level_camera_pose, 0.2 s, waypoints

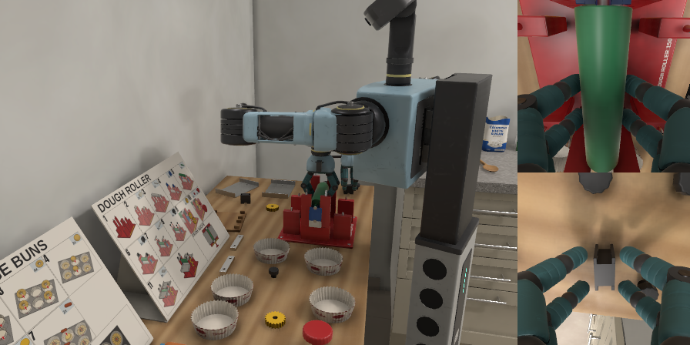R 330 577 1555, 1 100 0, 8 0 100, 28, tips 19 -22 131, 19 22 131, -19 22 131, -19 -22 131. L 179 497 1251, 1 100 0, 97 -1 -26, 30, tips 19 22 130, 19 -24 131, -19 -24 131, -19 22 130. Base. Camera 612, -1 32 95, 100 2 0
R582644639501600500508500600028t500500500i500500500m500500500r500500500 L545624563501600500597499474030t500500500i500500500m500500500r500500500 B500500500

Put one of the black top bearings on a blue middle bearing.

R582644639501600500508500600020t500505500i500494500m500495500r500505500 L545624562501600500597499474015t500482494i500532485m500532485r500471487
